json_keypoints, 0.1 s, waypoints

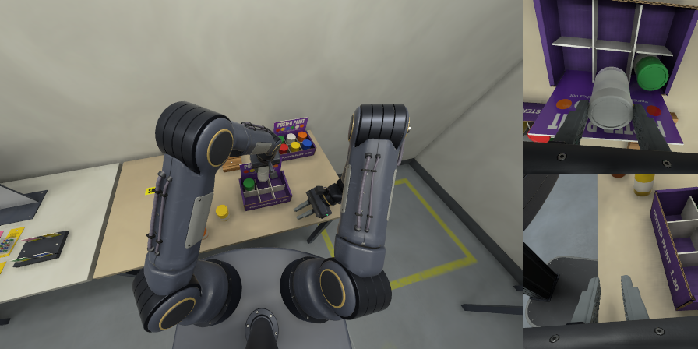R 324 -163 98, -16 73 -66, 98 22 0, 24. L 505 -21 172, 25 5 -97, -20 98 0, 51. Base. Head -1 55. Camera 45 -3 788, 57 -1 -82, -2 -100 0
{"right": {"points": [343.6, -250.5, 177.5, 302.3, -167.6, 98.0, 345.5, -157.9, 98.0]}, "left": {"points": [475.2, -27.1, 288.0, 497.9, 14.4, 172.1, 512.3, -55.5, 171.9]}, "base": [0.0, 0.0, 0.000], "head": [-0.025, 0.962]}

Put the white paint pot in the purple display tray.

{"right": {"points": [343.4, -250.0, 177.7, 301.9, -167.1, 98.3, 345.1, -157.4, 98.2]}, "left": {"points": [475.2, -26.7, 227.9, 499.4, 10.1, 112.1, 511.9, -50.1, 112.0]}, "base": [0.3, -0.1, 0.000], "head": [-0.029, 0.963]}
